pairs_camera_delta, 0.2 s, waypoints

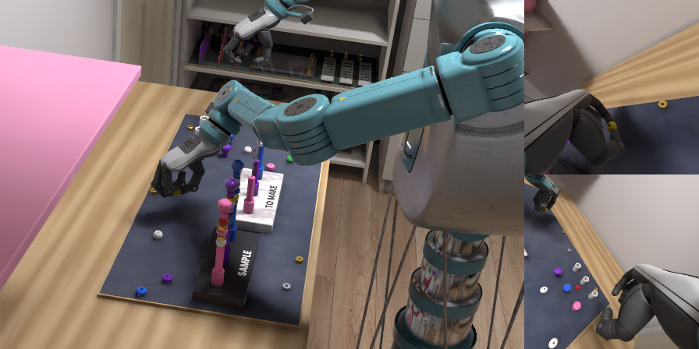R -35 -250 2007, -11 87 49, -97 2 -24, 16, tips 17 25 106, 17 69 108, 7 44 74. L -168 45 1700, -13 87 47, 83 -16 53, 5, tips 18 -32 106, 19 -59 108, 6 -45 64. Base. Camera 939, 10 -87 -49

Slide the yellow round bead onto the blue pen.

R: position x=+0 y=+0 z=+0 grip=-1 thumb thumb_x=+0 thumb_y=+0 thumb_z=+0 index index_x=+0 index_y=+0 index_z=+1 middle middle_x=+0 middle_y=+0 middle_z=-1 | L: position x=+25 y=-36 z=+3 rotation rx=-0.9 ry=+7.8 rz=+4.4 grip=-4 thumb thumb_x=+0 thumb_y=-2 thumb_z=-1 index index_x=+0 index_y=+4 index_z=-1 middle middle_x=+0 middle_y=+0 middle_z=+0 | base forward=+0 left=+0 turn_left=+0.0
